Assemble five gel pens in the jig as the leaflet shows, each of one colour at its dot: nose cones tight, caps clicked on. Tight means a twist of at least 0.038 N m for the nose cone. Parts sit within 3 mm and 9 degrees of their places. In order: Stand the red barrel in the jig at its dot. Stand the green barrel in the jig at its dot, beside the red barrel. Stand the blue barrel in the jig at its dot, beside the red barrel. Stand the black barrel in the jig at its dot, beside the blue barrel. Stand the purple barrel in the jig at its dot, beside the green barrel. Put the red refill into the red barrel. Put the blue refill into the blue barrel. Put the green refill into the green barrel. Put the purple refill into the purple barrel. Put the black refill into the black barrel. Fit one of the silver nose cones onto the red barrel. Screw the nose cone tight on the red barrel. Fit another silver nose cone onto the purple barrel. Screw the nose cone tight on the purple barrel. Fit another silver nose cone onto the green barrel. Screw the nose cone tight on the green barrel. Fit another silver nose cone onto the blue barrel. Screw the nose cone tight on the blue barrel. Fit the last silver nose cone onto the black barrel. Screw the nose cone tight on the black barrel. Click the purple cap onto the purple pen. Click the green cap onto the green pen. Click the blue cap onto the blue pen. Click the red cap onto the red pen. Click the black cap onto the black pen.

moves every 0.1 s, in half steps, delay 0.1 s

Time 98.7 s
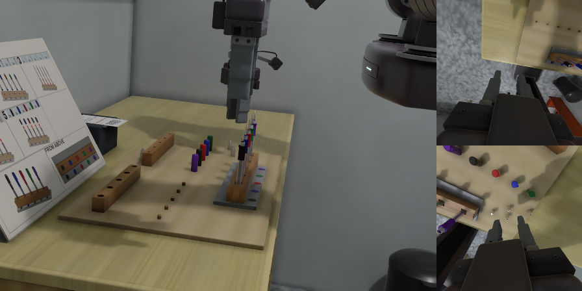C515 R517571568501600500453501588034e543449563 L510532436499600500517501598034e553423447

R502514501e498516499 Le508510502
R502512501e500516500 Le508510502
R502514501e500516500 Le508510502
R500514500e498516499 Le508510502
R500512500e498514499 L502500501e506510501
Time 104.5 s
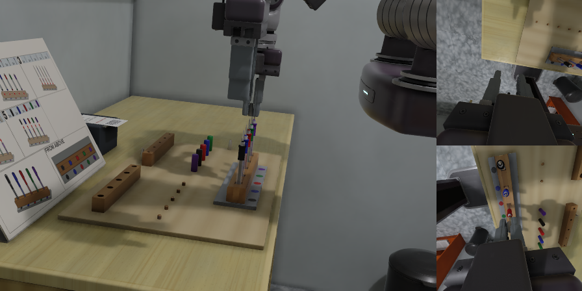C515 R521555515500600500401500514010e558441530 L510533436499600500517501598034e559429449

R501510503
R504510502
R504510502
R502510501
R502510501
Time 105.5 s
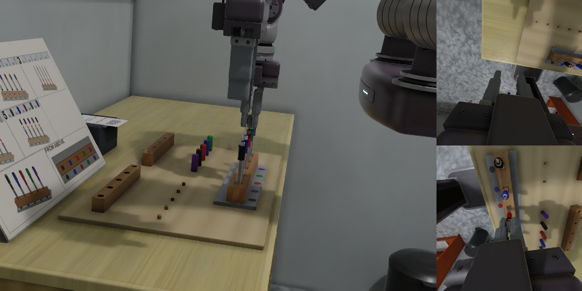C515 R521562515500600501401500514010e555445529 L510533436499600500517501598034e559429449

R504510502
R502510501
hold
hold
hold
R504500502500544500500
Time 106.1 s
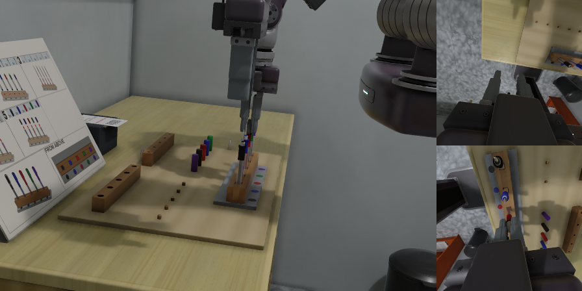C515 R521564515500600501401500514010e554446529 L510533436499600500517501598034e559429449

R502500501500588500500 L502498501
R502500501498606499500
R502500501498608499500
R502500501500610500500
R502500501500610500500
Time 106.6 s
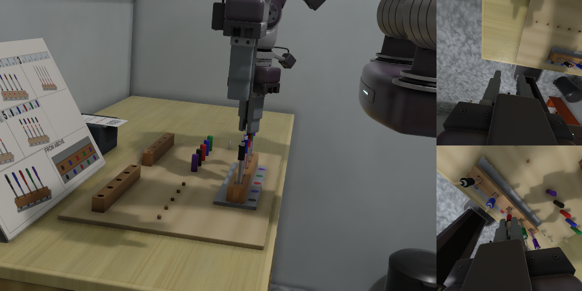C515 R521564515501600500441500581010e554447528 L510533436499600500517501598034e559429449

R502500501500608500500
R502500501499608502500
R502498501499608502500
R502498501497608501500
R502498501498608499500
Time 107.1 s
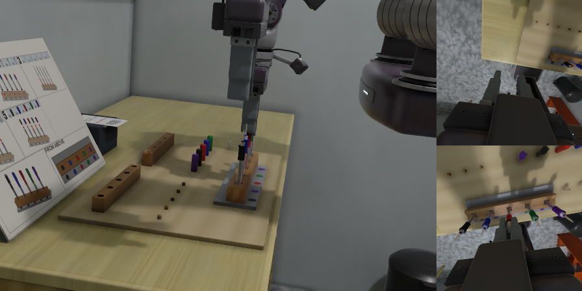C515 R521564515501600501536499593010e554447529 L510533436499600500517501598034e559429449

R502498501500608500500
R502498501499608502500
R502498501499608502500
R504498502499608502500
R502498501500608500500
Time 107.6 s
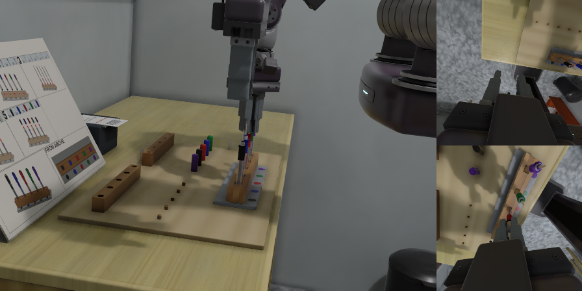C515 R521564515501600500598499521010e554447529 L510533436499600500517501598034e559429449

R502498501500610500500
R504498502499608502500
R504498502499608502500
R504498502500602500500
R502498501500564500500
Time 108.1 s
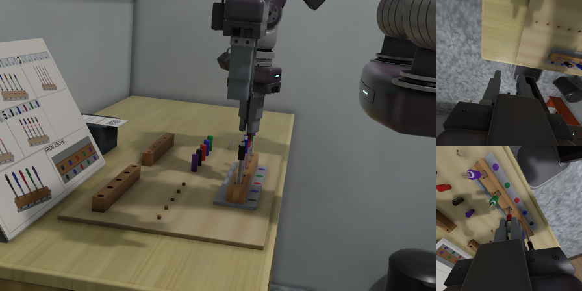C515 R521564515501600500571500430010e554446529 L510533436499600500517501598034e559429449

R502498501500524500500
hold
hold
R502498501500454500510
R502498501500408500509
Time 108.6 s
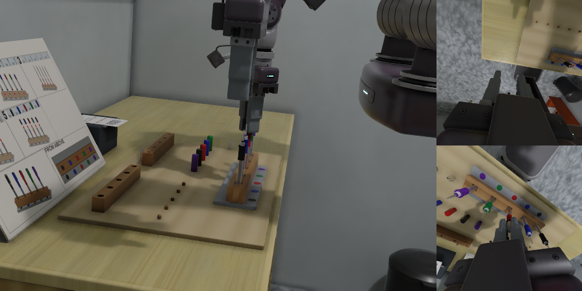C515 R521564515501600500559500419010e554447529 L510533436499600500517501598034e559429449

R504498502500388500500
R504498502500386500500
R504500502500386500500
R502500501500386500500
R502498501500386500500
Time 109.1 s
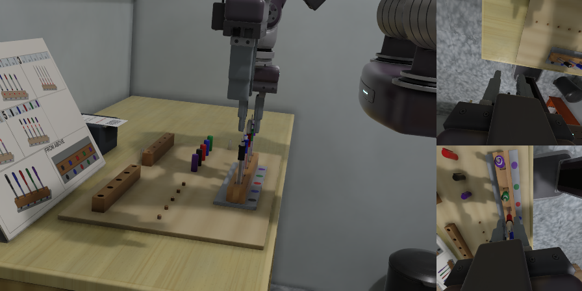C515 R521564515501600501600499508019e554447529 L510533436499600500517501598034e559429449

R502498501498386499500
R504498502498386499500
R504498502500386500500
R502498501500388500500
R502498501500386500500
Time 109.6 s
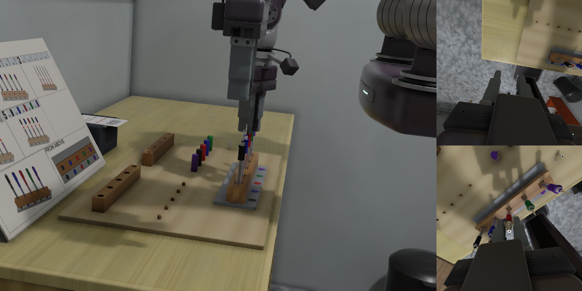C515 R521564515501600501543499590019e554447529 L510533436500600500517501598034e559429449

R502498501500386500500
R504498502500386500500
R502500501500386500500
R502500501500386500500
R502498501500386500500
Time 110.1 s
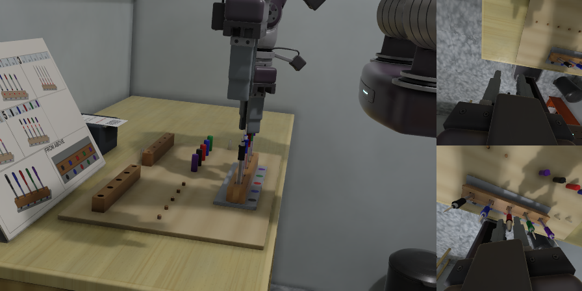C515 R521564515501600501444500583019e554447529 L510533436499600500517501598034e559429449

R504498502500386500500
R504498502500386500500
R502498501500386500500
R502498501500386500500
R502498501500386500500
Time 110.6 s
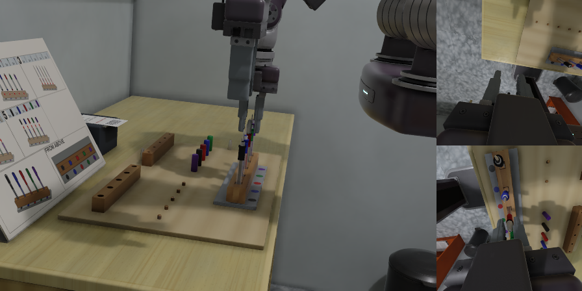C515 R521564515501600501400501493019e554447529 L510533436499600500517501598034e559429449

R504498502500386500500
R502498501500386500500
R502500501500386500500
R502500501499388502500
R504498502497386501500
